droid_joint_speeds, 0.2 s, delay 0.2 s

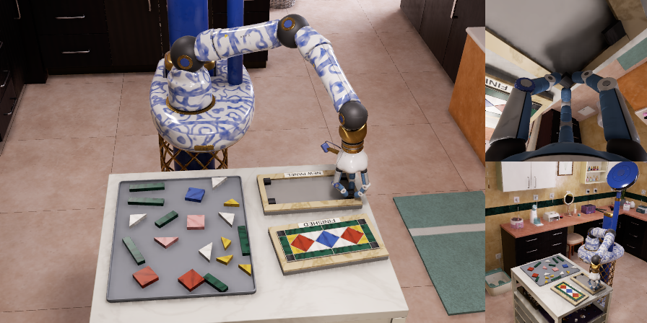R joints -78 66 -55 74 59 63 -88, 446 452 864, 4 9 -100, -25 96 8, 21, tips 0 -17 147, 17 9 146, -16 9 147. Torso joints 547. Base. Camera 1767 33 2001, -79 6 -61, 7 100 1

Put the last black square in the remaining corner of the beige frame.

[0.00, 0.00, 0.00, 0.00, 0.00, 0.00, 0.00, 0.96, 0.000, 0.000, 0.000, 0.000, 0.000, 0.000, 0.000, 0.000, 0.000, 0.000, 0.000, 0.000, 0.00]
